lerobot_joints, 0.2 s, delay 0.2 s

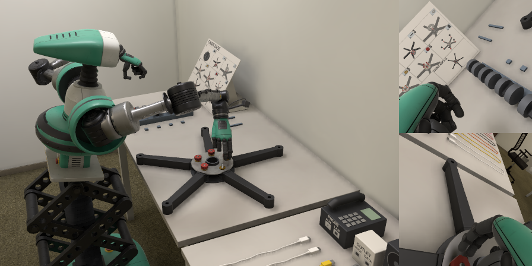R joints 124 20 -126 81 103 -101 161, 547 -183 66, 2 0 -100, -34 -94 -1, 35, tips 15 22 124, 24 71 125, 7 72 125, -10 40 65, -21 39 59. L joints 111 123 -80 124 104 -69 -14, 356 462 182, 1 1 -100, -97 26 -1, 21, tips 17 -22 107, 17 -72 108, 7 -44 75, -9 -40 66, -22 -39 60. Torso joints 166. Base. Camera -85 -1573 954, 31 83 -46, 93 -37 -3
{"right_j1.pos": 123.8, "right_j2.pos": 19.7, "right_j3.pos": -126.0, "right_j4.pos": 81.1, "right_j5.pos": 102.7, "right_j6.pos": -100.9, "right_j7.pos": 161.2, "right_grip.pos": 36, "right_thumb_x.pos": 15.5, "right_thumb_y.pos": 21.7, "right_thumb_z.pos": 124.1, "right_index_x.pos": 23.6, "right_index_y.pos": 71.3, "right_index_z.pos": 124.8, "right_middle_x.pos": 6.6, "right_middle_y.pos": 71.9, "right_middle_z.pos": 124.9, "right_ring_x.pos": -10.3, "right_ring_y.pos": 40.2, "right_ring_z.pos": 65.3, "right_little_x.pos": -21.4, "right_little_y.pos": 38.7, "right_little_z.pos": 58.8, "left_j1.pos": 110.7, "left_j2.pos": 122.8, "left_j3.pos": -79.9, "left_j4.pos": 124.2, "left_j5.pos": 103.8, "left_j6.pos": -69.2, "left_j7.pos": -13.7, "left_grip.pos": 22, "left_thumb_x.pos": 17.0, "left_thumb_y.pos": -21.8, "left_thumb_z.pos": 106.8, "left_index_x.pos": 16.9, "left_index_y.pos": -71.6, "left_index_z.pos": 107.9, "left_middle_x.pos": 6.6, "left_middle_y.pos": -44.0, "left_middle_z.pos": 74.8, "left_ring_x.pos": -9.5, "left_ring_y.pos": -40.3, "left_ring_z.pos": 65.7, "left_little_x.pos": -21.6, "left_little_y.pos": -39.1, "left_little_z.pos": 59.8, "t1.pos": 166.4, "forward.pos": 0.0, "left.pos": 0.0, "turn_left.pos": 0.0}

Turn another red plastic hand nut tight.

{"right_j1.pos": 130.7, "right_j2.pos": 33.7, "right_j3.pos": -126.6, "right_j4.pos": 107.9, "right_j5.pos": 74.8, "right_j6.pos": -84.2, "right_j7.pos": 128.1, "right_grip.pos": 37, "right_thumb_x.pos": 15.6, "right_thumb_y.pos": 21.0, "right_thumb_z.pos": 124.1, "right_index_x.pos": 23.6, "right_index_y.pos": 71.2, "right_index_z.pos": 124.8, "right_middle_x.pos": 6.5, "right_middle_y.pos": 72.0, "right_middle_z.pos": 124.9, "right_ring_x.pos": -10.4, "right_ring_y.pos": 40.3, "right_ring_z.pos": 65.6, "right_little_x.pos": -21.6, "right_little_y.pos": 39.5, "right_little_z.pos": 59.4, "left_j1.pos": 110.7, "left_j2.pos": 122.9, "left_j3.pos": -80.0, "left_j4.pos": 124.3, "left_j5.pos": 103.8, "left_j6.pos": -69.1, "left_j7.pos": -13.6, "left_grip.pos": 22, "left_thumb_x.pos": 16.5, "left_thumb_y.pos": -22.4, "left_thumb_z.pos": 107.2, "left_index_x.pos": 16.7, "left_index_y.pos": -71.0, "left_index_z.pos": 107.7, "left_middle_x.pos": 6.0, "left_middle_y.pos": -43.7, "left_middle_z.pos": 74.5, "left_ring_x.pos": -9.5, "left_ring_y.pos": -39.6, "left_ring_z.pos": 65.4, "left_little_x.pos": -21.3, "left_little_y.pos": -39.2, "left_little_z.pos": 59.2, "t1.pos": 167.1, "forward.pos": 0.0, "left.pos": 0.0, "turn_left.pos": 0.0}
